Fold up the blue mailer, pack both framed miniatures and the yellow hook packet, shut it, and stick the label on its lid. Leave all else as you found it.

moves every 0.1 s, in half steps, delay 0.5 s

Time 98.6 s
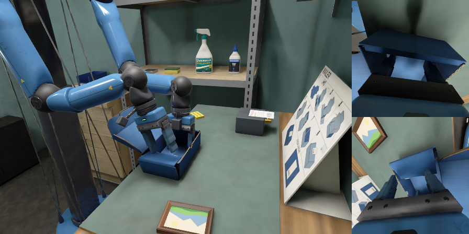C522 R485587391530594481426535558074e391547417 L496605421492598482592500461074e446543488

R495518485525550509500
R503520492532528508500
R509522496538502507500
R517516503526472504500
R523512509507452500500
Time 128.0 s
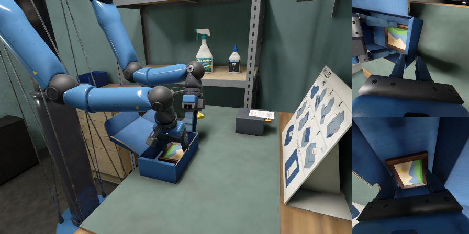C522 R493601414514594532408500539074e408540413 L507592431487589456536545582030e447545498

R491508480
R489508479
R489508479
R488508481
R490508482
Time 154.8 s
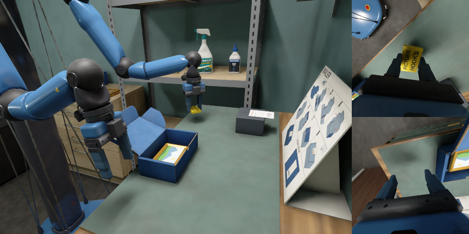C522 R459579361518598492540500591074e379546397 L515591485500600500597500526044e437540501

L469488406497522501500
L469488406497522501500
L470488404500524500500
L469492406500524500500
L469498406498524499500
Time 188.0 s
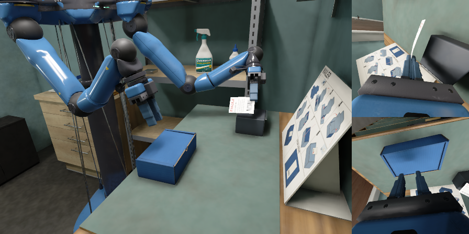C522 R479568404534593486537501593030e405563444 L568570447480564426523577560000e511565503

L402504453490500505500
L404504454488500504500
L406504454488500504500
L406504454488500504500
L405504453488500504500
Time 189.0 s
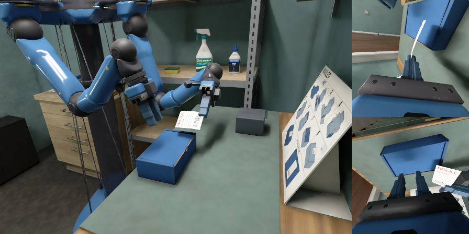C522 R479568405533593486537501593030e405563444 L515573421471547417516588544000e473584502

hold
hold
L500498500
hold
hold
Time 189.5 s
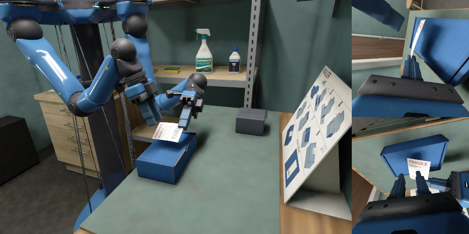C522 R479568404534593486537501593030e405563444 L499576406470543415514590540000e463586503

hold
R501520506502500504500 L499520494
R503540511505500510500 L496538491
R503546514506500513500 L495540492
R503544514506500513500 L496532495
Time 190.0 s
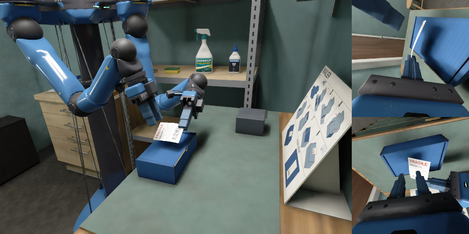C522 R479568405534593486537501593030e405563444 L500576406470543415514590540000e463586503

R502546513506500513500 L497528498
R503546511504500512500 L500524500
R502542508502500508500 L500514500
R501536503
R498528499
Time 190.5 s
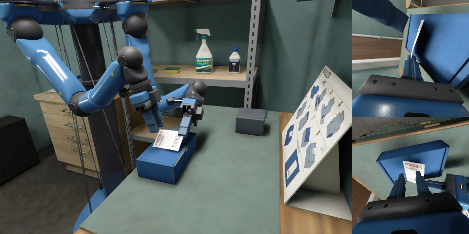C522 R480577407526596489537500593030e405563445 L499583404470543415514590540000e462586504

R498520499 L499498502500500500515
R500510500 L500496500
L501496498
L500494496
L500494496
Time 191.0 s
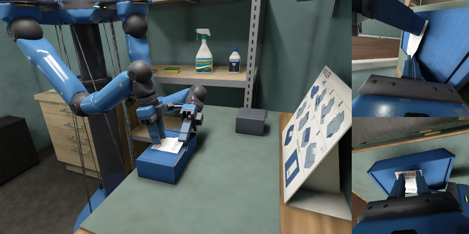C522 R480588409519598492537500593030e405564446 L499587404470543415514590540000e460586505

hold
L502498501
L506498513
L512498526
L513498532
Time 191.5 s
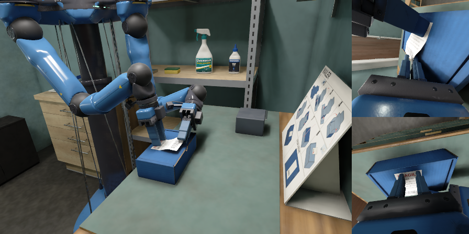C522 R480589409519598492537500593030e404565447 L499586404470543415514590540015e460586505

R500508500501500503500 L512496533500500500525
R504494498504500509500 L518484544
R512484496507500519500 L522470556
R530488490510500522500 L521464560
R542502486509500524500 L520466559
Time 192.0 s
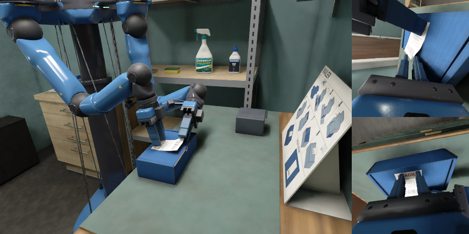C522 R480589409520598492537500593030e404565447 L500585408470543415514590540015e460586506

R531514488507500516500 L522466559
R510520495 L522464559
R499516497500500500500 L512474541
L502488515500502500500
R497498501 L500498500
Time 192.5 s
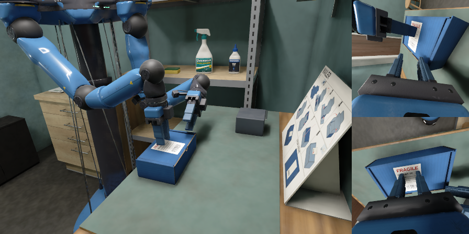C522 R485588407505600498537500593030e412556443 L505579422470543415515590540040e459586508

R501488498
R522486490
R547492482
R539506486
R518520494
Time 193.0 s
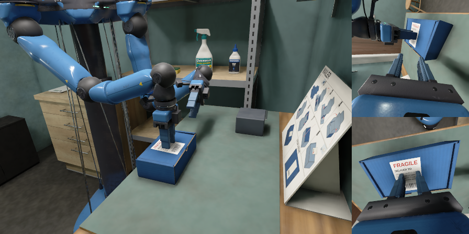C522 R488590406500600500537500593030e418548440 L509572432470542415515591540040e462586509

R503518499
hold
R497504501
R497496501499500497520
R493476503499500494500
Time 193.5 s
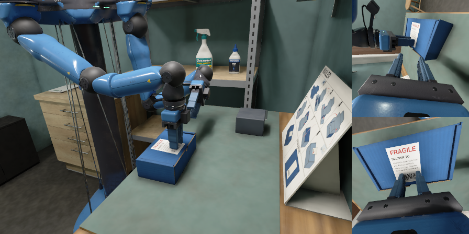C522 R495590403499600500537500593030e423539438 L509573432469542415515591540040e462586509

R488452504496500491500
R481434507492500483500
R476424509489500477500
R475418510487500471500
R476420509487500468500
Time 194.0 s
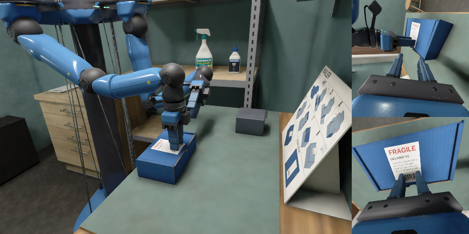C522 R495590403501600500537500593030e423540438 L509573432469543415515591540040e462586509

R482448506489500479500
R493480503495500492500
hold
hold
hold
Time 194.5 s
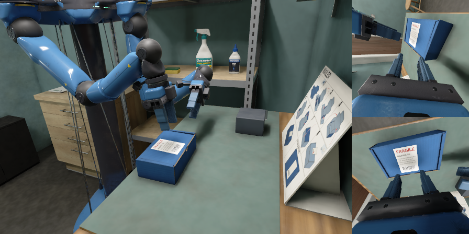C522 R489570405523597490537501593050e415552442 L509573432469542415515591540040e462586509

hold
hold
hold
hold
hold
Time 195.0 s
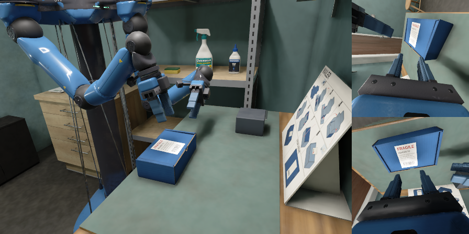C522 R488565406529595487537501593050e413556443 L509573432469542415515591540040e462586509

hold
hold
hold
hold
hold
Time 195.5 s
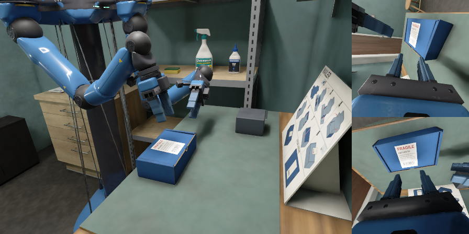C522 R488565406529595487537501593050e413556443 L509573432469542415515591540040e462586509

hold
hold
hold
hold
hold
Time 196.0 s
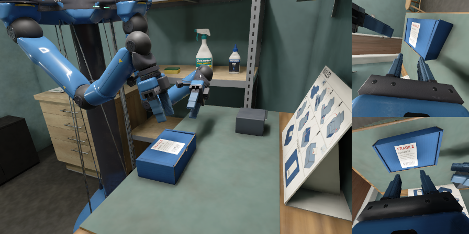C522 R488565406529595487537501593050e413556443 L509573432469542415515591540040e462586509

done
